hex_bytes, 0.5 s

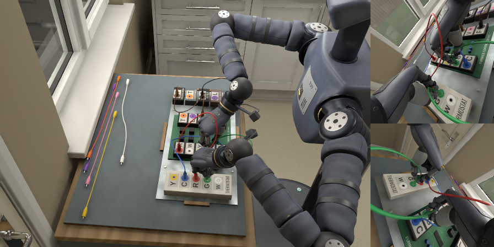R 94 898 781, -1 100 -1, -87 -2 -50, 0, tips 12 43 124, 25 56 127, 6 53 124, -10 41 61, -21 40 55. L 71 892 664, -1 100 0, 77 1 -64, 0, tips 15 -37 124, 24 -51 126, 6 -44 124, -10 -42 59, -22 -41 54. Base. Camera 977, 0 71 70, 100 -1 0

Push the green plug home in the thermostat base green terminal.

800800800800800800FFF8008008008008008008008008008008008008008008007FA82D86F800800800FE68008008008008008008008008008037FF80C808804811800800800
